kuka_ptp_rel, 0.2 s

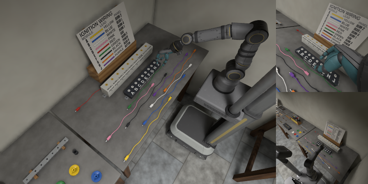R joints -15 0 4 118 33 25 -8, 455 208 1079, -7 40 -92, 99 17 -1, 16, tips 13 19 105, 13 59 105, 5 36 63. Torso joints 578. Base. Camera 159 859 1873, 30 -43 -85, -81 -59 1

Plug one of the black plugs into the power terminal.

PTP_REL {A1 -3.38, A2 4.60, A3 3.03, A4 -0.42, A5 0.30, A6 -6.92, A7 5.61}
GRIP(15.6)
